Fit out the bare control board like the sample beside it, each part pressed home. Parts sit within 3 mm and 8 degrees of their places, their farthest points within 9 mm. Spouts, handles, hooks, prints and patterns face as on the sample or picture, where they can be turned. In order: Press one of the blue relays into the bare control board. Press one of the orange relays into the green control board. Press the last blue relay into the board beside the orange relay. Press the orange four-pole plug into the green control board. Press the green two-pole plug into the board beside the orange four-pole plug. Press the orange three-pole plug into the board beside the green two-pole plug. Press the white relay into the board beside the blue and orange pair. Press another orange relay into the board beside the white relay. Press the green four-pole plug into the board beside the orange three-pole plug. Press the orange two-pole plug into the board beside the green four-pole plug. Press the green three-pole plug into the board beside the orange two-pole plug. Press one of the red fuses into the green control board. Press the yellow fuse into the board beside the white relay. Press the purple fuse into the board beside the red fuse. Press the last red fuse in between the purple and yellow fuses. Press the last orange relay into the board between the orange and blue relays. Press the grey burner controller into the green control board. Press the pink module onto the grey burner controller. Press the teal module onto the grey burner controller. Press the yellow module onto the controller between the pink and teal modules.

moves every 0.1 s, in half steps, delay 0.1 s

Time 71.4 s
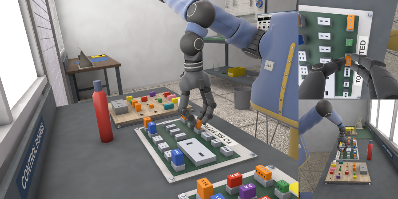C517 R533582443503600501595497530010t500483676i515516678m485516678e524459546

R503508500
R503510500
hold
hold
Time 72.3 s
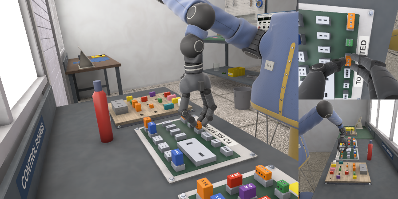C517 R533584443503600500595497530010t500484675i515516677m485516677e523460545

R501524498
hold
R502518501
R503512500
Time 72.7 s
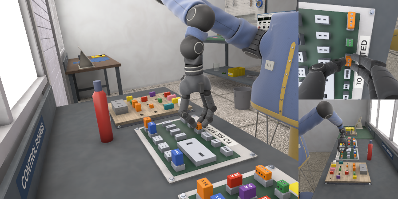C517 R533585443503600500595497530010t500484675i515516677m485516677e522461545

R503506500
R503502500
R503502500
hold
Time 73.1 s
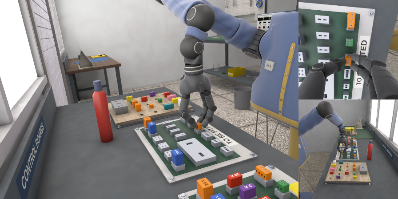C517 R533585443503600501595497530010t500484675i515516677m485516677e523461545

hold
R503500500t500513494i500489496m500489496
R503498500t500501500i500499500m500499500
Rt500499500i500501500m500501500
Rt500498500i500503500m500503500
Rt500497500i500503500m500503500
R503498500t500494500i500506500m500506500
R501488498t500493500
